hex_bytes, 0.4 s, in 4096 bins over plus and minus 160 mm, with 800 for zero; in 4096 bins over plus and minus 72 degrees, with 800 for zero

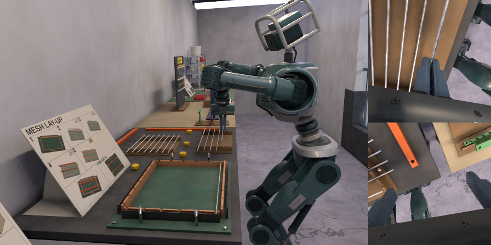R 223 275 1732, 1 100 0, 35 -1 94, 110. L 176 359 1416, -1 100 1, 99 1 -16, 3. Base. Camera 436, -1 22 98, 100 5 0

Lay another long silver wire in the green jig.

80080080080080080000038B78A7DD800800800FED800800800
